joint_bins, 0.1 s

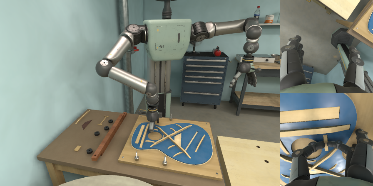R joints 58 41 -95 104 -70 -26 -7, 383 -177 27, -6 2 -100, -91 40 6, 4, tips 0 -13 129, 23 82 143, 0 9 131, -23 83 143. L joints 133 81 -137 127 -84 3 -137, 371 415 275, -1 1 -100, 0 -100 -1, 126, tips 0 76 145, 23 -74 147, 0 -74 147, -23 -74 147. Torso joints 928. Base. Camera 1226 -391 670, -90 15 -41, 17 98 -3

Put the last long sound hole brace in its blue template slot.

128 128 128 128 128 128 128 0 128 126 129 128 128 128 128 128 128 128 128 128 128 128 128 128 128 128 128 255 128 128 128 128 128 128 128 128 128 128 128 128 128 128 128 128
